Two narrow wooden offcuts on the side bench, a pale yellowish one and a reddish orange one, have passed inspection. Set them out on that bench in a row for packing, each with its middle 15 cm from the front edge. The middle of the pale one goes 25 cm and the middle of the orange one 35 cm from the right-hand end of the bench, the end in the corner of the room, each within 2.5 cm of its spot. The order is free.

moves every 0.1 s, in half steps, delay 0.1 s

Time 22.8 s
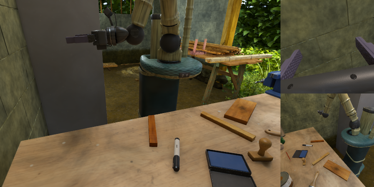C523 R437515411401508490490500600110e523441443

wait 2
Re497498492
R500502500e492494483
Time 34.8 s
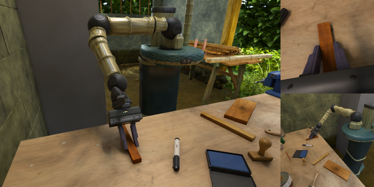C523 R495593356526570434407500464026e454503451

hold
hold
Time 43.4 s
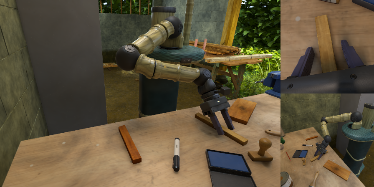C523 R585593380534574443414500449034e489531414

R500500500500500500466
R498500500
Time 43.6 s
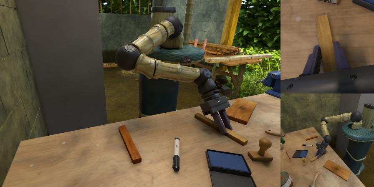C523 R585593380534574443414500448026e489531414

hold
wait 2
R490480497500502500500
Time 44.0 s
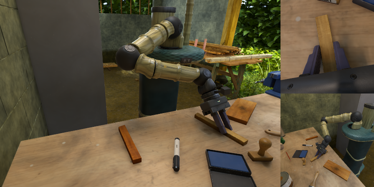C523 R585593380534574443414500448026e489531414

R477460493e476466505
R458446487e456448516
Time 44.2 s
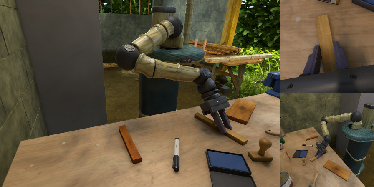C523 R583590380534574442414500449026e487527414

R439444482500502500500e443438528
R420456476500504500500e435436541
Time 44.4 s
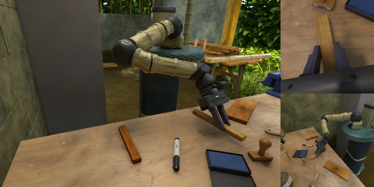C523 R578584378534574442414500449026e481521417

R409474472500504500500e431446554
R405488468500504500500e435456559
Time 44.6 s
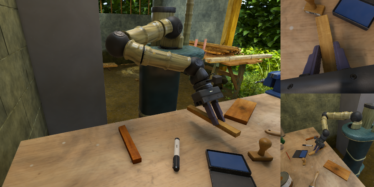C523 R569580375533574442413500451026e473515423

R403496469500504500500
R401500471500504500500
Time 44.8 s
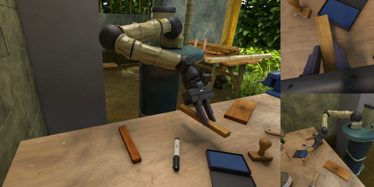C523 R558579372532574441412500452026e467510429

R399500471500506500500e459460554
R399500471500506500500e464464551
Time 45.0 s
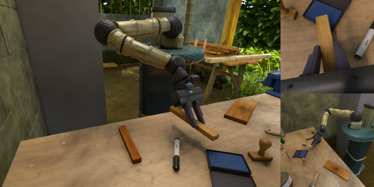C523 R547580368531574441412500453026e462505435

R401500469500506500500e473460542
R401502467500506500500e480456535
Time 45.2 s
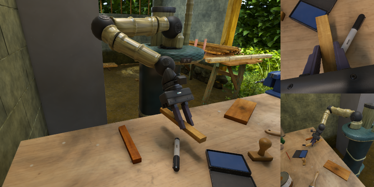C523 R536580366530574440411500455026e459501440

R399500469500506500500e486458530
R399498469e491458523
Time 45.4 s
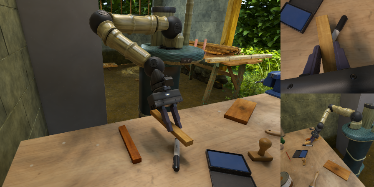C523 R525580362529574440410500457026e458496444

R401500469500504500500e499456510
R401502469500506502500e508452499
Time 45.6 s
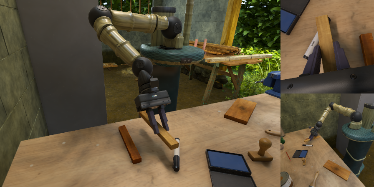C523 R514580359528574439409500458026e457491445

R403502471500506502500
R403502471500504500500
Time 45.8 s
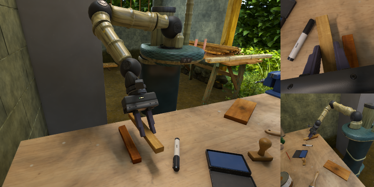C523 R503581355526575439408500460026e459486444

R405504468500504500500
R405510468
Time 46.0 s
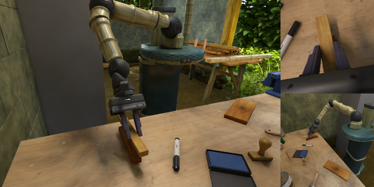C523 R492581352526574438408500462026e463481440

R409518470498502502500
R428518475
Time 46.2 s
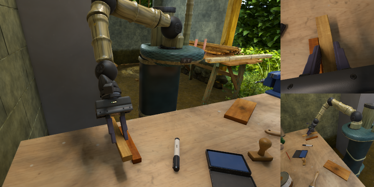C523 R482583349525574438407500462026e466480435

R450518485500502500500
R471508498
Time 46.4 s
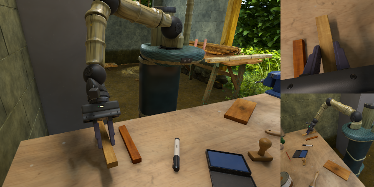C523 R475585346525574438407500463026e468482433

R492502501
R504500497
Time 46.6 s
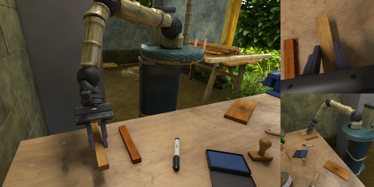C523 R472586347524574438407500464026e467482433

hold
R504498499
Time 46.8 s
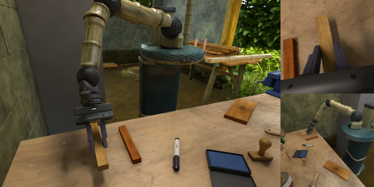C523 R473586346524574438407500463026e468482432

hold
R500506500
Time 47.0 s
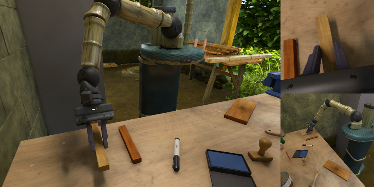C523 R473586346524574438407500463026e468482432

R498516500
R500528500
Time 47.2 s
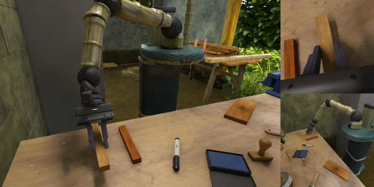C523 R473587346524574438407500463026e468484432

R500534500
R498530500
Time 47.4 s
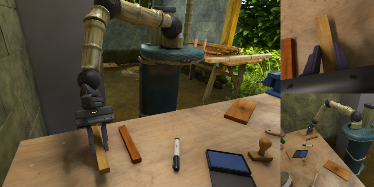C523 R473591346524574438407500463026e467487432

R498522502
R498510502
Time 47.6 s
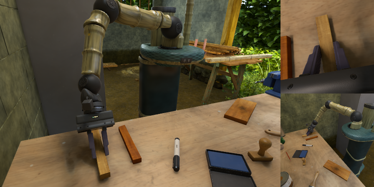C523 R473594345524574438407500463026e467489431

R503504504
hold
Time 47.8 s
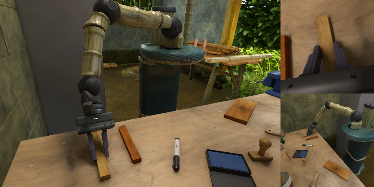C523 R473594346524574438407500463026e467490431

R498504500
hold
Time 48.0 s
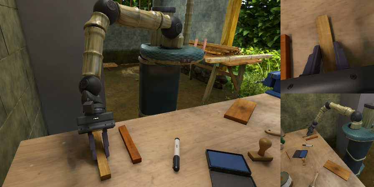C523 R473594346525574438407500463026e467490432

hold
R500500500
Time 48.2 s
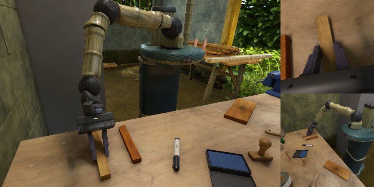C523 R473594346525574438407500463026e467490431

hold
hold
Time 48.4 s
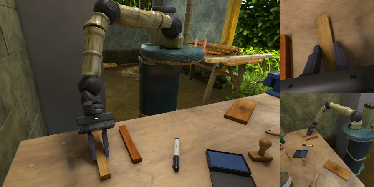C523 R473594346524574438407500463026e466490432

hold
R502500500
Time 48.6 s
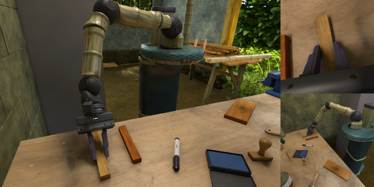C523 R473594345524574438407500463026e466490432

R500500502
hold
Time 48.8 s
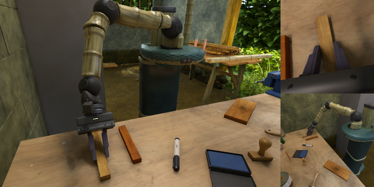C523 R473594346524574437407500464026e466490432

R500500500
R503500496
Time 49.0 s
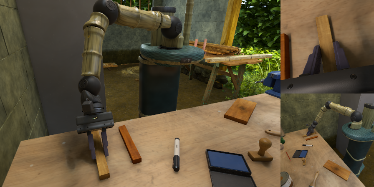C523 R472594346524574437407500464026e466490432

R504500497
hold
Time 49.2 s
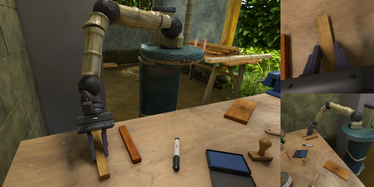C523 R473594346524574438407500463026e466490432

hold
R500500500500500500534
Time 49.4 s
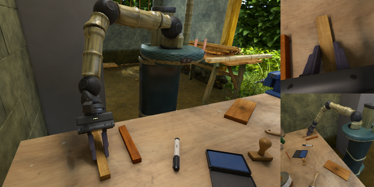C523 R473594346524574438407500463026e466490432

hold
hold
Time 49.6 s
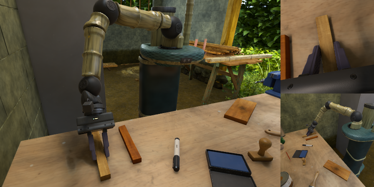C523 R473594345525574437407500463049e466490432

hold
hold
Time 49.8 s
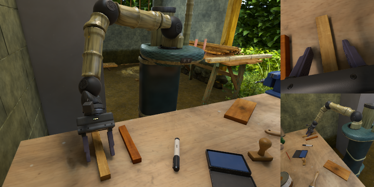C523 R473594345524574438407500463060e466490431

hold
hold
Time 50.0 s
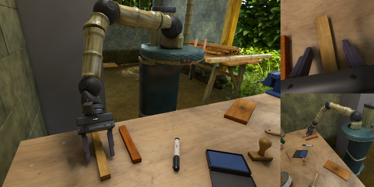C523 R473594345525574438407500463060e467490431

hold
hold
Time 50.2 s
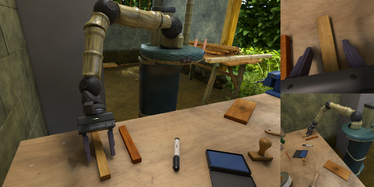C523 R474594345525574438407500463060e467490431

hold
hold
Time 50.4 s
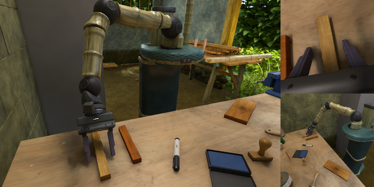C523 R474594345525574438407500463060e467490431

R494498503
R492498503
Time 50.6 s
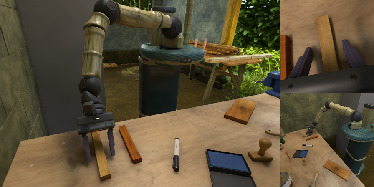C523 R473594345525574438407500463060e466490432

hold
R500500502
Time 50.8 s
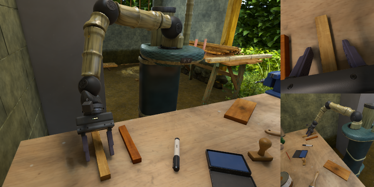C523 R472594346524574438407500463060e466490432

hold
R500500502
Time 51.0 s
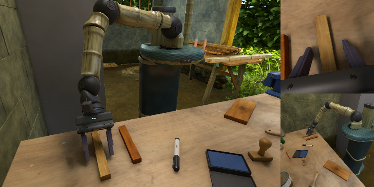C523 R473594345524574438407500463060e466490432

R499494504
R499478506
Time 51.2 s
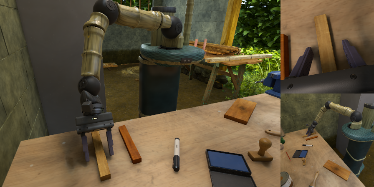C523 R472594346524574437407500464060e466489432

R497458510
R491434525
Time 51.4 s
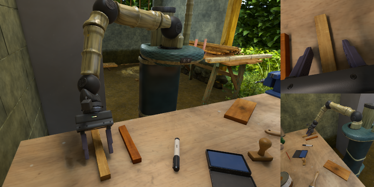C523 R472591347524574438407500463060e466485434

R487420538
R487432538
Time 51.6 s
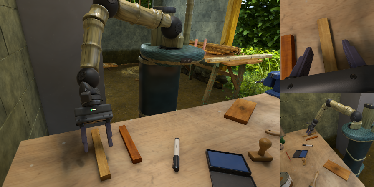C523 R471583350524574437407499463060e466477437

R488456530
R494480515
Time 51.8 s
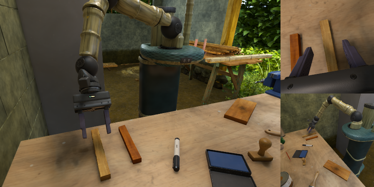C523 R469576354524574437407500463060e466471440

R497494504
R498498502
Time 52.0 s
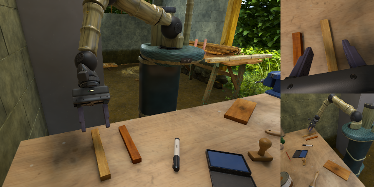C523 R469575355524574438407500463060e466470441

hold
R500500500
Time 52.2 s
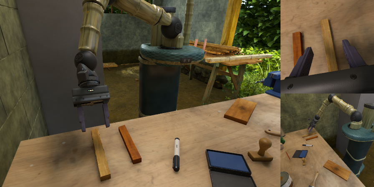C523 R469575355524574438407500463060e466470441

hold
hold
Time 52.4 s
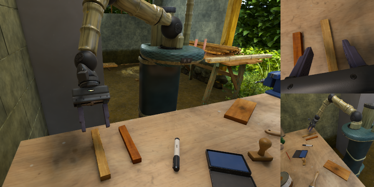C523 R469575355525574438407500463060e466470441

R498500500
hold
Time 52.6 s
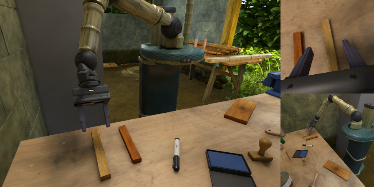C523 R469575355525574438407500463060e466470441

hold
hold
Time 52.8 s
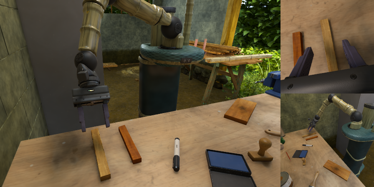C523 R469575355524574438407500463060e466470441

hold
R500498500
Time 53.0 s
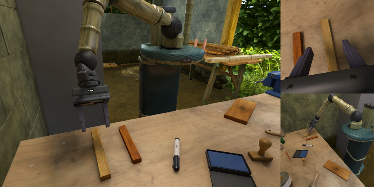C523 R469575355524574438407500463060e466470441

hold
R498498502
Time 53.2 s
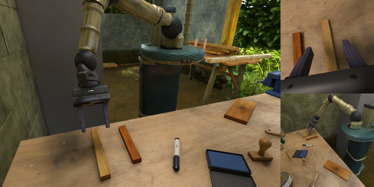C523 R468575355524574438407500464060e466470441

R502500498
R506500497
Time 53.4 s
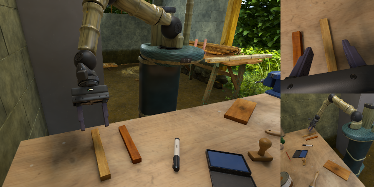C523 R468575356524574437407500463060e466470441

R504500499
hold
hold
hold
hold
hold
hold
hold
hold
hold
hold
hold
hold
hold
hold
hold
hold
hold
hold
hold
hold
R497498504
hold
hold
R500500498
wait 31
R504498499
hold
hold
hold
hold
hold
hold
hold
hold
hold
hold
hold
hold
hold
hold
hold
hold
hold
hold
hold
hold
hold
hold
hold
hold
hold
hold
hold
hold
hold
R497498504
R500500500
hold
hold
hold
hold
hold
hold
hold
hold
hold
hold
hold
hold
R498500502
R496500501
hold
hold
hold
hold
hold
hold
hold
hold
R500498502
hold
R504500497
R504500499
hold
hold
hold
hold
hold
hold
hold
hold
R497498504
hold
hold
hold
hold
hold
hold
hold
hold
R498498502
R500498502
done
